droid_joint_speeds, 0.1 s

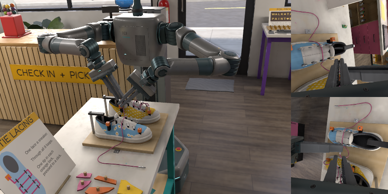R joints 94 14 -87 92 -76 67 -112, 583 129 1014, -7 46 -88, 13 -88 -47, 14. L joints 75 55 -71 108 -74 58 -124, 613 153 995, 15 -71 -69, 11 -68 72, 5. Torso joints 676. Base. Camera 1606 740 1574, -82 -38 -43, -40 92 -6

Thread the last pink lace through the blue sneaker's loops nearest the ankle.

[-0.06, -0.01, -0.01, -0.01, -0.04, -0.05, -0.01, 0.89, 0.00, 0.00, 0.00, 0.00, 0.00, 0.00, 0.01, 1.00, 0.000, 0.000, 0.000, 0.00]
